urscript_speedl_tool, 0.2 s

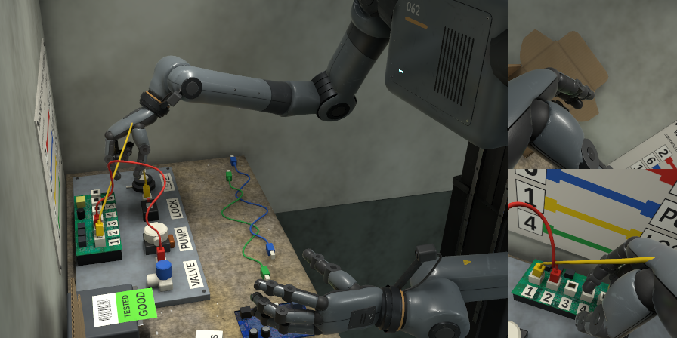R -248 642 1132, 3 95 -32, -99 -2 -15, 12, tips 17 27 123, 25 66 125, 6 44 75, -13 40 66. L 59 571 717, -78 -8 62, 62 4 78, 96, tips 17 13 122, 29 -106 123, 6 -107 125, -18 -107 121. Base. Camera 788, 1 49 87, 100 -2 0

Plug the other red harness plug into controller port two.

speedl(in_tool([-0.112, -0.153, -0.036, -0.10, -0.69, 0.13]), a=5) # right
rq_move(222) # right
set_thumb([0.000, 0.000, 0.000]) # right
set_index([0.000, 0.000, 0.000]) # right
set_middle([0.000, 0.000, 0.000]) # right
set_ring([0.000, 0.000, 0.000]) # right
speedl(in_tool([0.000, 0.000, 0.000, 0.00, 0.00, 0.00]), a=5) # left
rq_move(0) # left
set_thumb([0.000, 0.000, 0.000]) # left
set_index([0.000, 0.000, 0.000]) # left
set_middle([0.000, 0.000, 0.000]) # left
set_ring([0.000, 0.000, 0.000]) # left
set_base([0.001, 0.000, 0.01])
